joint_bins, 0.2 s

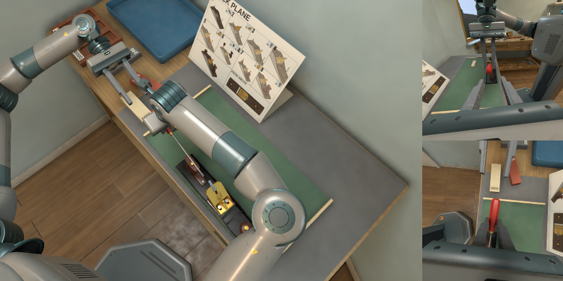R joints 109 9 -91 91 -73 75 9, 577 124 184, 8 27 -96, 96 -29 0, 23. L joints 86 56 -77 77 -27 88 -75, 601 258 209, -25 -90 -37, -97 23 9, 48. Torso joints 620. Base. Camera 324 -221 1012, 32 23 -92, 57 -82 0

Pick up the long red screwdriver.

128 129 128 129 127 127 128 0 122 125 130 144 128 109 127 96 128 128 128 128
